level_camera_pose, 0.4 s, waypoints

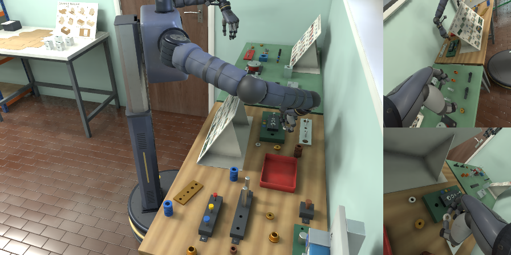R 382 789 1121, 0 100 0, -28 0 96, 8, tips 18 30 106, 18 63 108, 6 43 67, -10 42 59, -22 40 54. L 189 579 1770, 0 100 0, -45 0 89, 57, tips 15 -11 124, 24 -82 125, 6 -83 126, -10 -40 66, -21 -40 59. Base. Camera 1672, -2 56 83, 100 4 0
R595697530500600500472500596008t500500500i500500500m500500500r500500500l500500500 L547645692500600500455500589057t500500500i500500500m500500500r500500500l500500500 B500500500

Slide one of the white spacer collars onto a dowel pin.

R593696570500600500432500573006t500501499i501497498 L547645692500600500455500589056
